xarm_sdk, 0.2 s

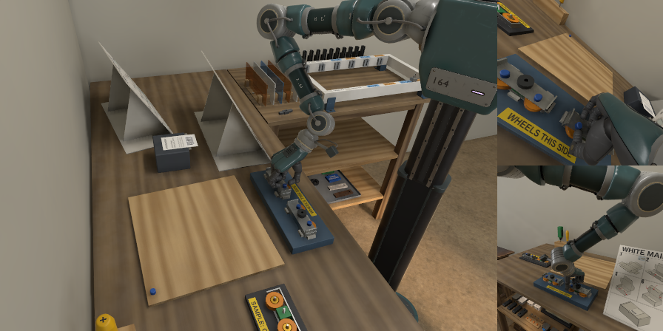R 236 -314 44, 0 0 -100, 87 -49 -1, 12, tips 18 28 106, 17 66 108, 7 44 70, -10 41 63, -22 40 56. Base. Camera 968 119 754, -63 -49 -60, -64 77 4
arm.set_servo_cartesian([236.5, -313.8, 44.3, -179.7, 0.0, 60.6])
arm.set_gripper_position(109)
arm.move_thumb(17.8, 27.8, 106.3)
arm.move_index(17.4, 66.5, 107.5)
arm.move_middle(6.7, 43.8, 70.4)
arm.move_ring(-9.9, 41.4, 62.6)
arm.move_little(-21.7, 39.7, 56.2)
base.move(0.0, 0.0, 0.0)

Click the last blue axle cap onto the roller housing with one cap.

arm.set_servo_cartesian([240.0, -313.9, 59.8, -179.7, 0.0, 60.6])
arm.set_gripper_position(111)
arm.move_thumb(17.8, 27.7, 106.3)
arm.move_index(17.4, 66.9, 107.5)
arm.move_middle(6.7, 43.9, 74.1)
arm.move_ring(-9.9, 41.1, 64.4)
arm.move_little(-21.4, 39.6, 58.0)
